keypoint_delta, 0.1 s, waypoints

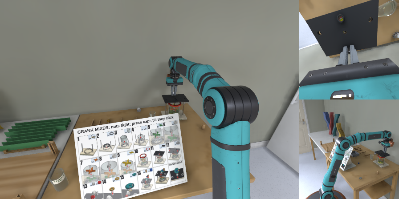R 172 424 894, 0 100 0, -99 0 -11, 9. Base. Camera 1393, 0 47 88, 100 1 0

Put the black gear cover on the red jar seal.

R500525500491500499509500501 B500500500
